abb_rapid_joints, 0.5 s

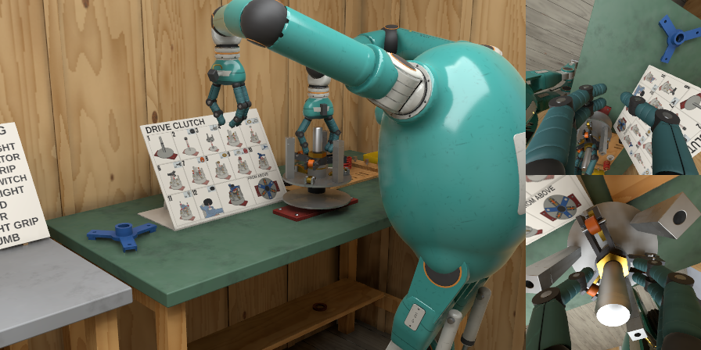R joints 104 38 -85 103 98 -79 -157, 398 -10 183, 0 -1 -100, -47 -88 1, 55, tips 0 -37 146, 12 35 147, -12 35 147. L joints 128 92 -109 109 -66 86 50, 401 349 314, 1 -1 -100, 97 24 1, 19, tips 0 19 145, 12 -17 147, -12 -17 147. Torso joints 481. Base. Camera -708 1471 604, 64 -72 -26, -75 -66 -1
T_ROB_R: MoveAbsJ [104.1,38.3,-85.0,103.2,98.3,-79.1,-156.5], vmax, fine, tool0;
T_ROB_R: g_MoveTo 55.1;
T_ROB_R: Set_thumb [0.0,-37.2,145.6];
T_ROB_R: Set_index [11.5,35.1,146.7];
T_ROB_R: Set_middle [-11.5,34.9,146.8];
T_ROB_L: MoveAbsJ [127.9,92.0,-109.4,109.2,-66.2,85.5,50.3], vmax, fine, tool0;
T_ROB_L: g_MoveTo 18.8;
T_ROB_L: Set_thumb [0.0,18.5,145.0];
T_ROB_L: Set_index [11.5,-17.2,146.6];
T_ROB_L: Set_middle [-11.5,-17.4,146.6];
Set_torso [480.7];
Set_base [0.0,0.0,0.0];

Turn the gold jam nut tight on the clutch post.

T_ROB_R: MoveAbsJ [103.1,38.2,-84.9,103.2,97.3,-79.2,-164.0], vmax, fine, tool0;
T_ROB_R: g_MoveTo 55.2;
T_ROB_R: Set_thumb [0.0,-36.6,145.8];
T_ROB_R: Set_index [11.5,35.9,146.7];
T_ROB_R: Set_middle [-11.5,35.2,147.0];
T_ROB_L: MoveAbsJ [127.8,92.0,-109.5,109.2,-66.2,85.5,50.2], vmax, fine, tool0;
T_ROB_L: g_MoveTo 19.0;
T_ROB_L: Set_thumb [0.0,18.6,145.0];
T_ROB_L: Set_index [11.5,-17.3,146.6];
T_ROB_L: Set_middle [-11.5,-17.8,146.7];
Set_base [-0.1,0.1,0.0];
